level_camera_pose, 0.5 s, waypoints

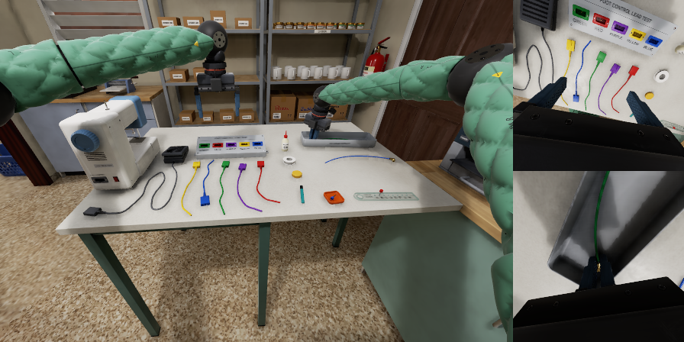R 270 412 904, -6 99 10, 69 11 -72, 8. L -125 212 682, 0 100 0, 99 0 16, 110. Camera 1255, 0 55 84, 100 0 0
R567603476494599510569511428008 L469553421500600500599500516110

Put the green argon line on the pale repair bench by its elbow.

R568571472494599510569511428000
